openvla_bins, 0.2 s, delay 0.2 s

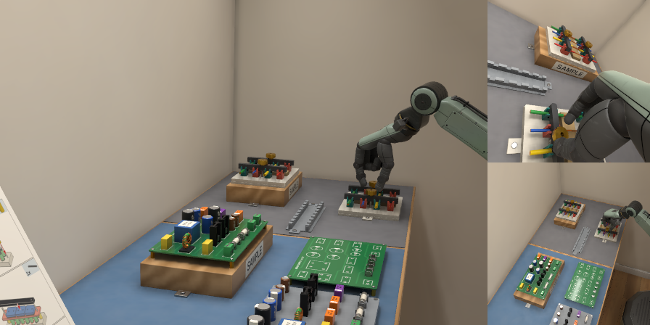R 326 50 1652, -5 97 24, -68 -21 70, 15, tips 21 33 149, 21 81 150, 8 53 86, -13 48 77. Base. Camera 1320, 2 -98 -21

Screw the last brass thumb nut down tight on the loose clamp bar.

128 127 128 129 108 124 44 128 129 128 128 128 128 128 128 128 128 128 128 128 128 128
